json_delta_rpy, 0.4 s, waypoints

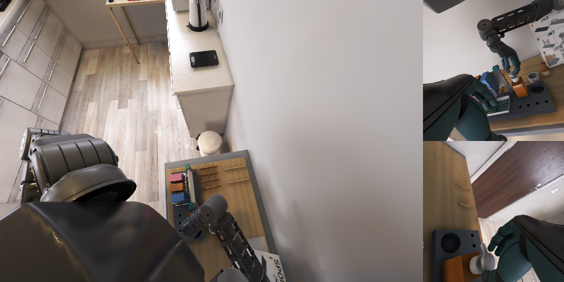R 77 38 171, -8 29 -95, -97 -25 0, 33, tips 15 23 124, 24 70 125, 6 71 125, -10 40 67. L -150 163 243, 19 -9 -98, -97 11 -20, 52, tips 15 -13 125, 23 -81 126, 7 -80 125, -10 -40 66. Base. Camera 197 45 888, 25 30 -92, 77 -64 0

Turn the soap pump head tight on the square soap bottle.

{"right": {"position": {"x": -1.1, "y": 1.1, "z": -5.1}, "rotation": {"roll": 0.0, "pitch": 0.0, "yaw": -9.8}, "grip": 0.21, "thumb": {"thumb_x": 0.0, "thumb_y": 5.7, "thumb_z": 0.0}, "index": {"index_x": 0.0, "index_y": -7.5, "index_z": 0.0}, "middle": {"middle_x": 0.0, "middle_y": -7.6, "middle_z": 0.0}, "ring": {"ring_x": 0.0, "ring_y": 0.2, "ring_z": -0.4}}, "left": {"position": {"x": -0.2, "y": 0.1, "z": -0.1}, "middle": {"middle_x": -0.1, "middle_y": 0.7, "middle_z": -0.3}, "ring": {"ring_x": 0.0, "ring_y": 0.0, "ring_z": -0.3}}, "base": {"forward": 0.1, "left": 0.1, "turn_left": 0.0}}
